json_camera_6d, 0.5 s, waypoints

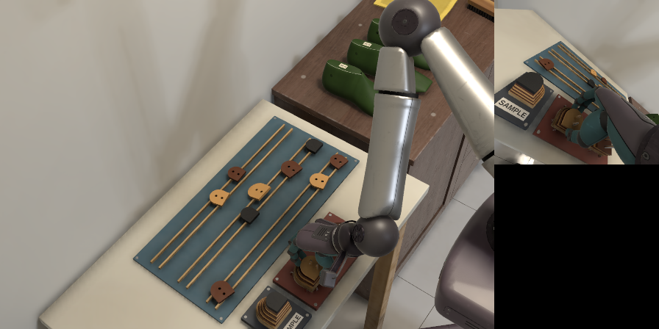R 129 202 1307, 5 61 79, -79 -46 41, 39, tips 15 19 124, 24 73 125, 6 73 125, -10 43 56, -22 42 51. Base. Camera 1211, -6 -62 -78
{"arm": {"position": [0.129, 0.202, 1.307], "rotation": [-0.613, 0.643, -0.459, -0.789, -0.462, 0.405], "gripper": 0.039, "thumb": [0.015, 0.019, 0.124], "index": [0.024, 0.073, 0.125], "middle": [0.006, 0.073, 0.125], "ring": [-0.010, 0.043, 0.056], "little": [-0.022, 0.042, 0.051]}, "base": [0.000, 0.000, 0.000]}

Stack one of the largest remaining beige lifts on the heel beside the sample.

{"arm": {"position": [0.127, 0.189, 1.293], "rotation": [-0.606, 0.648, -0.461, -0.793, -0.455, 0.404], "gripper": 0.053, "thumb": [0.015, 0.012, 0.125], "index": [0.024, 0.081, 0.126], "middle": [0.006, 0.081, 0.125], "ring": [-0.010, 0.042, 0.059], "little": [-0.022, 0.040, 0.055]}, "base": [0.000, 0.000, 0.000]}
